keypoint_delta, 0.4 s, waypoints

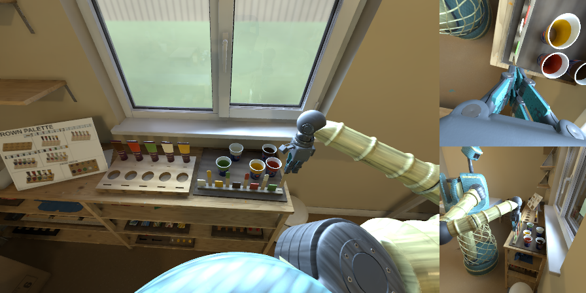R 305 548 467, 0 100 0, 10 0 100, 1. Base. Head -37 42. Camera 742, 0 67 74, 100 0 0

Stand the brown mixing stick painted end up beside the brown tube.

R438428513501501504500501495 B500500500
